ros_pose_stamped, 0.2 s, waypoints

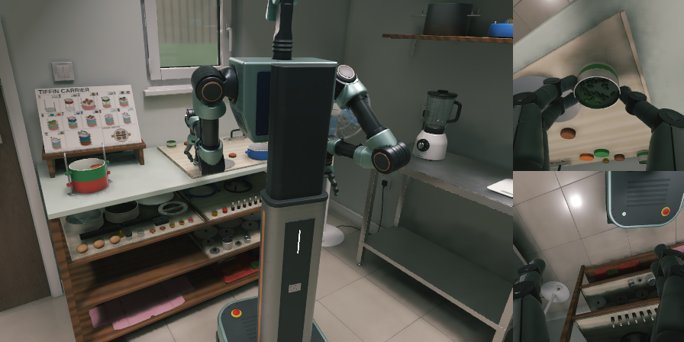R 161 -268 794, 0 0 -100, 0 100 0, 126, tips 0 -75 146, 12 74 147, -12 74 147. L 533 200 870, 23 -6 -97, 27 96 0, 46, tips 0 31 145, 12 -32 146, -12 -31 146. Base. Camera -1046 468 1465, 87 -31 -38, -33 -95 3
right_pose: {position: {x: 0.1614, y: -0.2680, z: 0.7941}, orientation: {x: 0.000, y: -1.000, z: 0.000, w: 0.001}}
right_gripper: {position: 0.1261}
right_thumb: {thumb_x: 0.0000, thumb_y: -0.0749, thumb_z: 0.1456}
right_index: {index_x: 0.0115, index_y: 0.0737, index_z: 0.1467}
right_middle: {middle_x: -0.0115, middle_y: 0.0737, middle_z: 0.1467}
left_pose: {position: {x: 0.5327, y: 0.2000, z: 0.8702}, orientation: {x: 0.138, y: 0.983, z: -0.016, w: 0.119}}
left_gripper: {position: 0.0460}
left_thumb: {thumb_x: 0.0000, thumb_y: 0.0314, thumb_z: 0.1448}
left_index: {index_x: 0.0115, index_y: -0.0322, index_z: 0.1462}
left_middle: {middle_x: -0.0115, middle_y: -0.0312, middle_z: 0.1464}
base: {forward: 0.0000, left: 0.0000, turn_left: 0.000}

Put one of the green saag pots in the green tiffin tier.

right_pose: {position: {x: 0.1612, y: -0.2681, z: 0.7931}, orientation: {x: 0.000, y: -1.000, z: 0.000, w: 0.001}}
right_index: {index_x: 0.0115, index_y: 0.0736, index_z: 0.1468}
right_middle: {middle_x: -0.0115, middle_y: 0.0736, middle_z: 0.1468}
left_pose: {position: {x: 0.5341, y: 0.1889, z: 0.9002}, orientation: {x: 0.132, y: 0.984, z: -0.015, w: 0.118}}
left_gripper: {position: 0.0317}
left_thumb: {thumb_x: 0.0000, thumb_y: 0.0114, thumb_z: 0.1388}
left_index: {index_x: 0.0115, index_y: -0.0144, index_z: 0.1422}
left_middle: {middle_x: -0.0115, middle_y: -0.0144, middle_z: 0.1428}
base: {forward: 0.0001, left: 0.0002, turn_left: 0.001}
